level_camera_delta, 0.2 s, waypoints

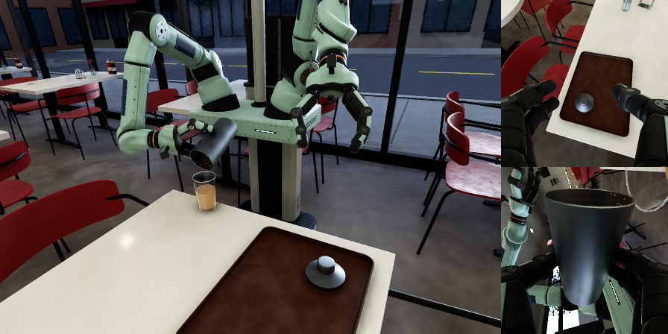R -137 346 919, 99 3 -11, 1 92 39, 72, tips 0 -48 176, 15 48 178, -15 46 178. L 155 230 593, -15 71 -69, -98 0 22, 85, tips 0 55 177, 15 -52 178, -15 -53 178. Camera 1299, -2 44 90, 100 4 0

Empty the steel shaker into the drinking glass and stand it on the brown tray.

R509510517472500515485t500525495i500480497m500480497 L501500500500500500501t500500500i500500500m500500500
